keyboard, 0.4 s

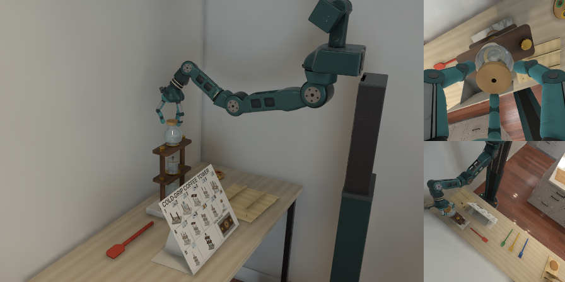R -153 663 2008, -1 100 0, 99 1 14, 68, tips 0 -42 153, 37 21 152, -37 21 152. Base. Camera 1094, 1 35 94, 100 -3 0

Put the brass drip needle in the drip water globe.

> d20 r40 s4 i1 j3 x24 thumb 0 6 0 index -6 -4 0 middle 6 -4 0
